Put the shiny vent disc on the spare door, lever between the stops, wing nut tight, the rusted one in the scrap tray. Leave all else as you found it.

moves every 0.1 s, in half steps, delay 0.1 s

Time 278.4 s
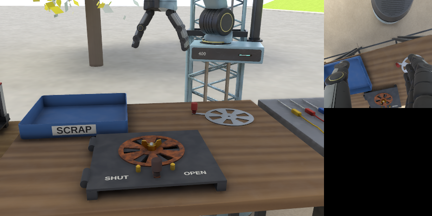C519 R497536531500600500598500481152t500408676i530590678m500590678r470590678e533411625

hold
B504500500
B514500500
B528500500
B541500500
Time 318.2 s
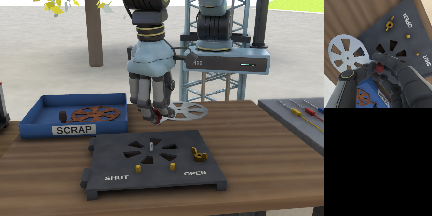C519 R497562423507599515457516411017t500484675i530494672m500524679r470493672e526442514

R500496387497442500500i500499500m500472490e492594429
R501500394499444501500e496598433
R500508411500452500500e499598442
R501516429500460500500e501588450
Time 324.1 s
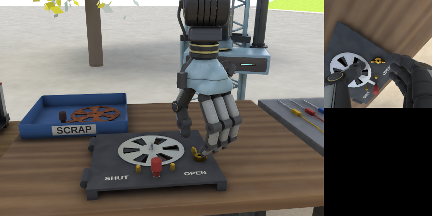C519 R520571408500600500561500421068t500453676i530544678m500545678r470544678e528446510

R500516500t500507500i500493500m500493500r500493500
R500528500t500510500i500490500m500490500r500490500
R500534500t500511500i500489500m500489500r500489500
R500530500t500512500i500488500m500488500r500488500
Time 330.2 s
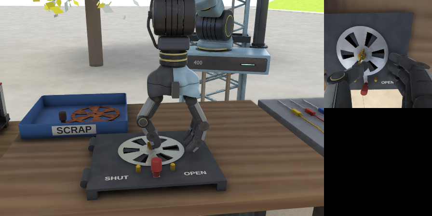C519 R504576414500600500600500506053t500462675i530538678m500538678r470538678e509450515

R456500550500490500500t500497501
R484500566499490501500t500496501
R520500563500490500500t500496501
R546498548500490500500
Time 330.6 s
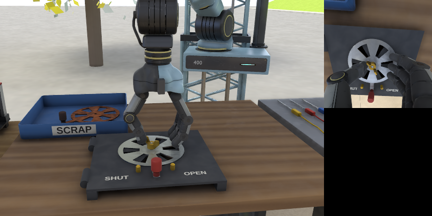C519 R497577424500600500599500514056t500459676i530538678m500538678r470538678e504447520

R560500513500490500500
R560500483500490500500
R539500457501490499500t500503499
R511500441501490499500
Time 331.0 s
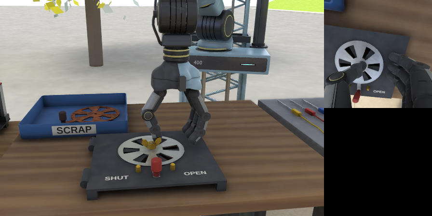C519 R508576425500600500598500521059t500456676i530538678m500538678r470538678e508442522

R476502444500490500500t500503499
R451502461500490500500t500502500
R437502495500490500500
R438500527499488499500t500499501
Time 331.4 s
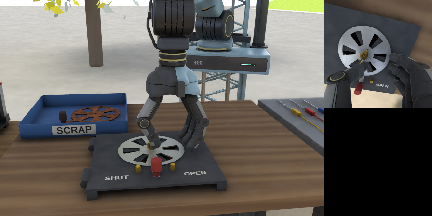C519 R503576416500600501596500528053t500462675i530538678m500538678r470538678e506450516

R459500553499488499500t500497501
R488498567500490500500t500496501
R525500561500490500500
R549500542500490500500
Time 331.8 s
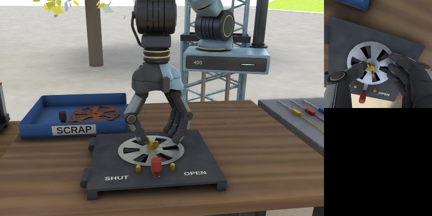C519 R497577427500600500593500536056t500458676i530538678m500538678r470538678e501446523

R559500509501490501500
R557500483501492501500
R539500478t500503500
hold
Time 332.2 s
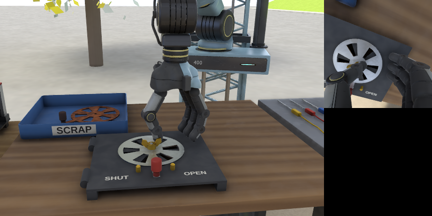C519 R508577428499600500591500541058t500457676i530538678m500538678r470538678e505442524

R501500499499498499500t500503499
R500500500
hold
Rt500499500
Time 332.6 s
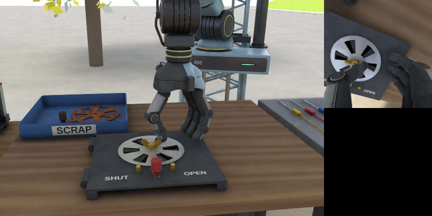C519 R508577427500600500591500542055t500460676i530538678m500538678r470538678e505443523

hold
R499500484500498500500
R496500457500494500500
R483502445500492500500
R458502454500490500500
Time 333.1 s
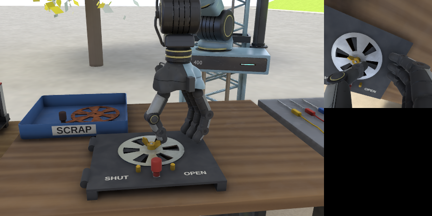C519 R508577424500600500590500544055t500460676i530538678m500538678r470538678e505445521

R440502484500490500500
R434500517500490500500
R451500544500490500500t500497500
R477498564500490500500
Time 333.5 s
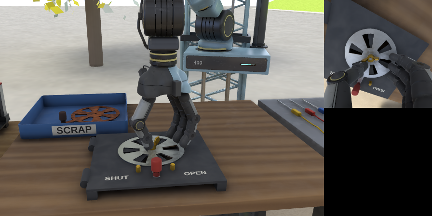C519 R498577419500600501587500550054t500461676i530538678m500538678r470538678e500450519

R510500564500490500500
R540500550500490500500
R557500521500490500500t500501500
R561500490500490500500t500503500
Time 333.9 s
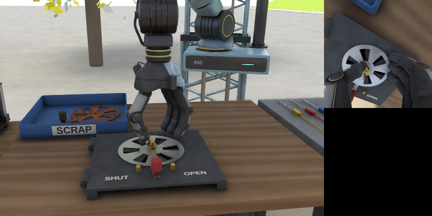C519 R498577431500600500583500556059t500456676i530538678m500538678r470538678e499444527

R544500460500490500500
R519500440501490499500t500504500
R484502441501488499500
R453502457500488500500t500501501
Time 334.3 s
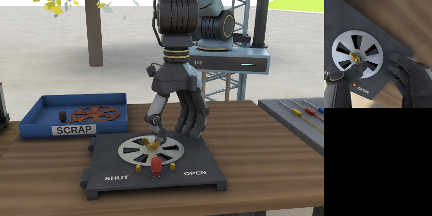C519 R507577425500600500578500562055t500460676i530538678m500538678r470538678e502446523

R436500486499490501500
R435500518500490500500t500498501
R454500547500490500500t500497500e466488539
R480500564500490500500t500497500e478470547
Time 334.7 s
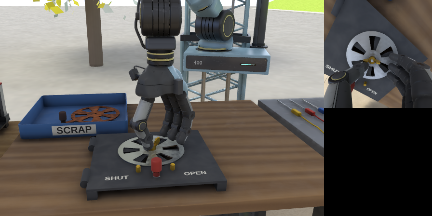C519 R497577421500600501573499568053t500462676i530538678m500538678r470538678e497451521

R514500563500490500500t500498500e497464541
R544500546500490500500
R559500517500490500500
R559500484500490500500
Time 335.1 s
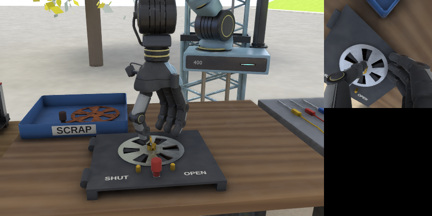C519 R497577433500600500568500573058t500457677i530538678m500538678r470538678e495444529

R540500455500490500500t500503499
R513500440501490499500t500503499
R477500442501490499500
R450502459500490500500
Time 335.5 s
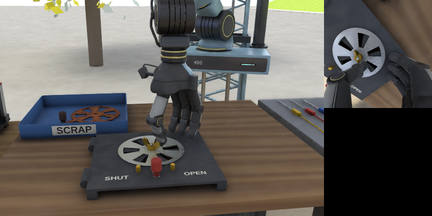C519 R506577426500600500563500578054t500461676i530538678m500538678r470538678e498447524

R437502490499488501500
R437500522499490501500t500497500
R449500530499492499500t500497501
R467500514t500497501
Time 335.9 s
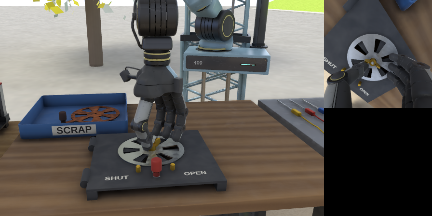C519 R495578423500600500556500583054t500461675i530538678m500538678r470538678e493452524

R491502487
R513502467
R520502466t500501500
R512500481
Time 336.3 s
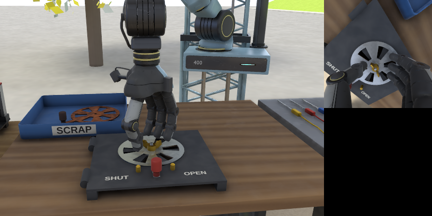C519 R491578422501600500555499584057t500458676i530538678m500538678r470538678e491453524

hold
hold
hold
hold
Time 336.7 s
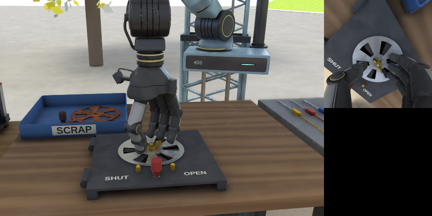C519 R493578419500600500555500584056t500459676i530538678m500538678r470538678e492454522

hold
R500500500500504500500t500504500i500497500m500497500r500497500
R500500500500508500500t500507500i500493500m500494500r500493500
R500500500500512500500t500510500i500490500m500490500r500490500
R500500500501514501500t500512499i500489500m500489500r500489500
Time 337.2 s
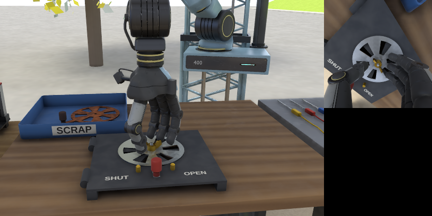C519 R493578419501600500558500581048t500463676i530534678m500534678r470534678e492454522

R500500500501514501500t500512499i500489500m500489500r500489500
R500500500500514500500t500504499i500499500m500499500r500498500
R500498500500514500500t500512497i500495499m500495499r500494499
R500498500500514500500t500502500i500498500m500498500r500498500
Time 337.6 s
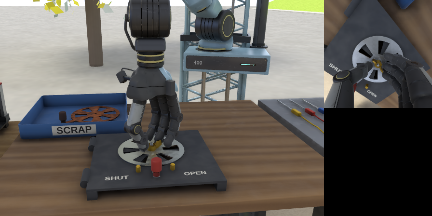C519 R493578419500600500566500575029t500473675i530525678m500525678r470525678e494454521

R501500499500514500500t500503501i500496500m500496500r500496500
R499500501500514500500t500501500m500499500r500498500
R499500501500522500500t500512496i500493498m500494498r500493498
R500500500500538500500t500500501i500499500m500498500r500499500
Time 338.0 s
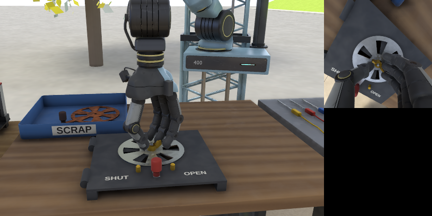C519 R493578419500600500574500568021t500478675i530521678m500522677r470521678e495453521

R501500499500556500500t500503500i500498500r500498500
R501500501500572500500t500496502i500502501m500501501r500503501
R501500501500580500500m500501501
R501500501501584501500t500496501m500500501
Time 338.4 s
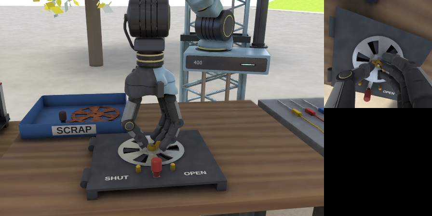C519 R493578419500600500595500530018t500479675i530519678m500521678r470519678e499451520

R500502500501584501500
R500502500500584500500
R499500501500578500500i500501500
R499500501500570500500
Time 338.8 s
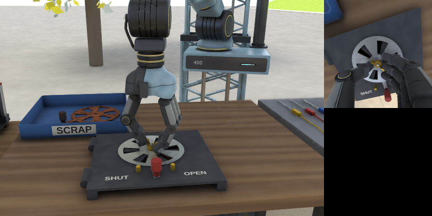C519 R493578419500600500596500471022t500476676i530520678m500522679r470520678e506449517

R500500500500564500500
R499500501500560500500t500501500m500498499
R500500500501560501500
R500500500501562501500t500502500m500497499
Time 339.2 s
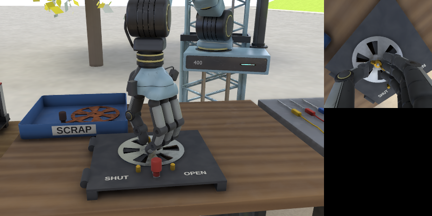C519 R493578419500600500573500432024t500475676i530521678m500522679r470520678e511447516

R500500500500562500500
R500500500500562500500t500503499m500496499
R500500500500564500500
R500502500500564500500t500504499m500495499
